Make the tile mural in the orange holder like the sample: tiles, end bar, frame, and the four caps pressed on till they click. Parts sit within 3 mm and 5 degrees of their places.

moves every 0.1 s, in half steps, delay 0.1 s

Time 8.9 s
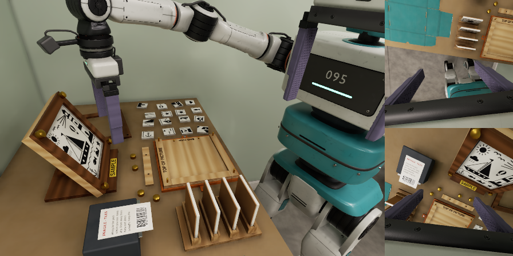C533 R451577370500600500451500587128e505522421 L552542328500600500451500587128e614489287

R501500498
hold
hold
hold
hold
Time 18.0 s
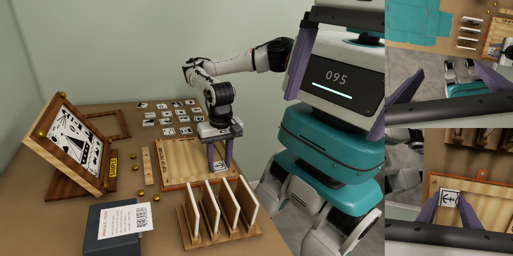C533 R527629393509600503403510479047e506571464 L552542327500600500451500587128e614489287

hold
hold
hold
hold
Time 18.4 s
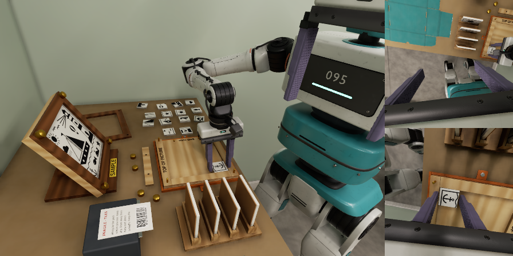C533 R527629392509600503403510479053e506571464 L552542327500600500451500587128e614489287

R502500500
R506500500
R511500501
hold
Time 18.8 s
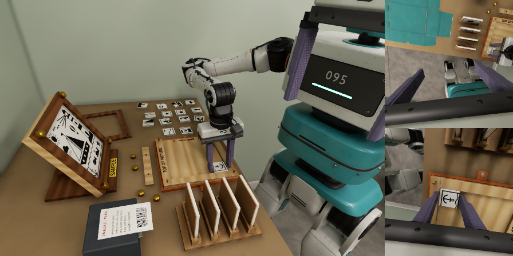C533 R528629392509600503403510479053e506571463 L552542327500600500451500587128e614489287

hold
hold
R500484500e496486499
R495468505500500500506
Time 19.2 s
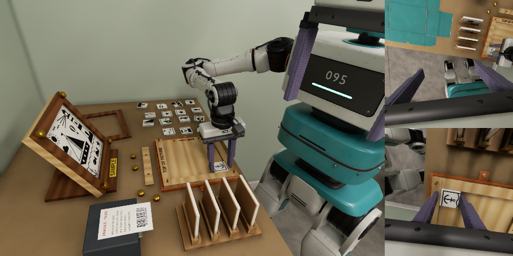C533 R528629392509600503403510479053e506571463 L552542327500600500451500587128e614489287

R486464533
R477470564499500502500
R470482586
R468494595500502502500
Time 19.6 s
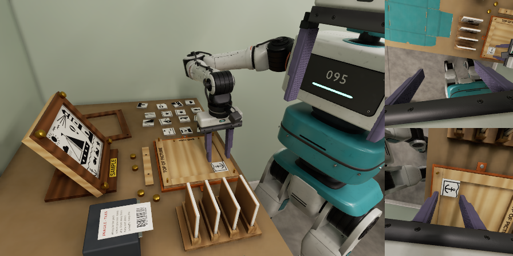C533 R525622399508600502403509479054e508565471 L552542327500600500451500587128e614489287

R467500599500502502500
R465500600
R465500600500500502500
R465500600501502504500
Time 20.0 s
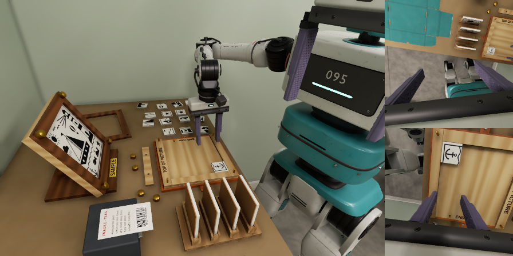C533 R518621421507600501402507479059e521555495 L552542327500600500451500587128e614489287

R468500601
R467500599500502502500
R467500599
R465500600499500504500e576458530
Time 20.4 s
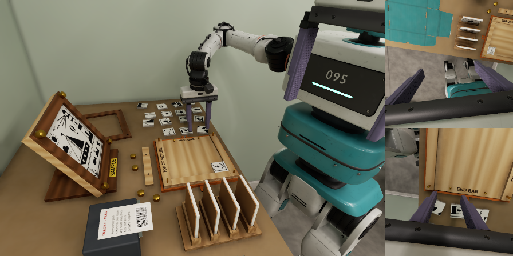C533 R511621443505600501402505481059e539542509 L552542327500600500451500587128e614489287

R465500600
R465500600
R465500600500502502500
R465500600501502504500
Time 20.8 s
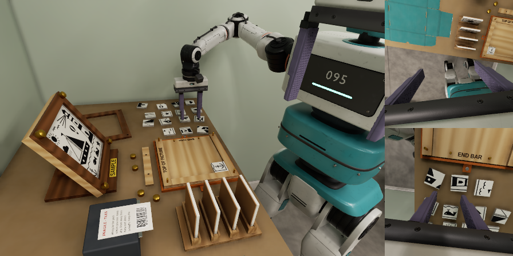C533 R503621465504600500402504481059e554534514 L552542327500600500451500587128e614489287

R467502599
R468506595501500504500
R473516579
R478520561500502502500
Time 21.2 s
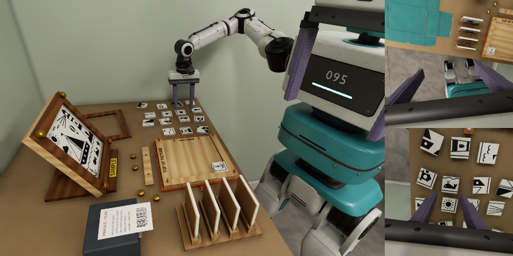C533 R496622486502600500402501482059e560530515 L552542327500600500451500587128e614489287

R489516532
R496506509
hold
R500498500500500502500
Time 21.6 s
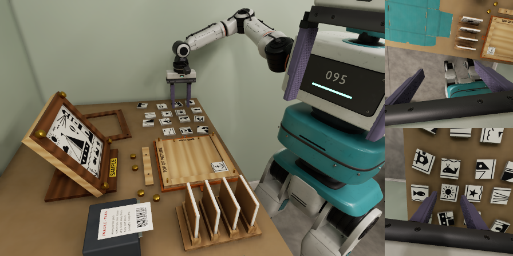C533 R493625494501600500402501482059e559530515 L552542327500600500451500587128e614489287

hold
R500500500
hold
hold
R500500498
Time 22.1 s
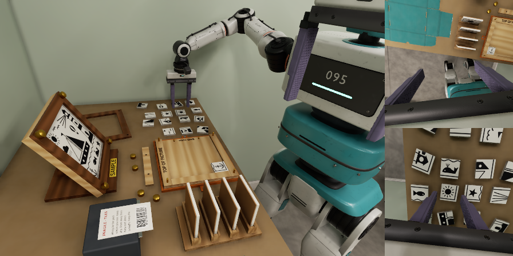C533 R493625494500600500402500483059e560530515 L552542327500600500451500587128e614489287

hold
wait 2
R499516496
R500530494500498500500
R501532498
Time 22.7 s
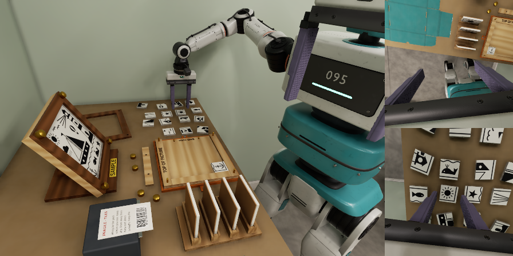C533 R493627493500600500402500482059e559530515 L552542327500600500451500587128e614489287

R502526500
R500516500
R500510500
hold
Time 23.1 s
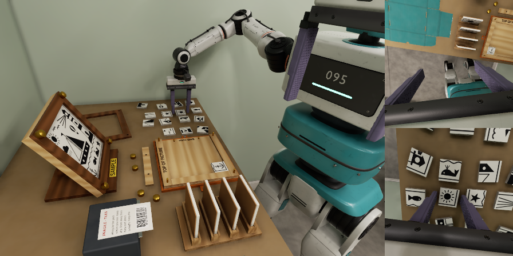C533 R493632493500600500402500482059e557531514 L552542327500600500451500587128e614489287

hold
R500500500500500500460
R500500500500500500460
R500500500500500500460
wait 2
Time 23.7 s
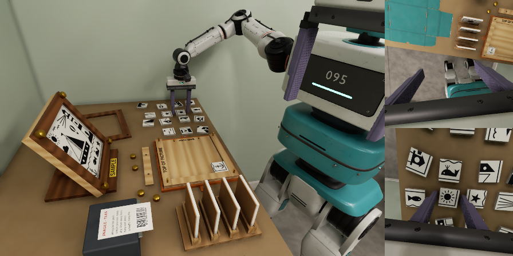C533 R493632493500600500402500482057e557532514 L552542327500600500451500587128e614489287

R500500500500500500460
R500496500500500500490
R500484500500500500490e507504502
R499470496500498500490
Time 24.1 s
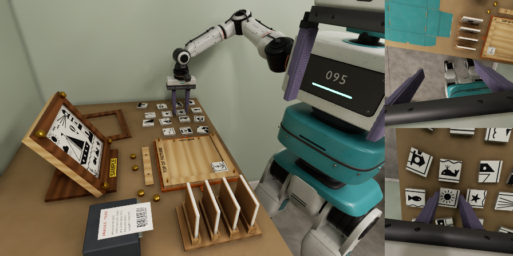C533 R493631493500600500402500482047e557531514 L552542327500600500451500587128e614489287

R500460475500486500500
R500456452498472499500
R500458434498466499500
R499462424498464500500
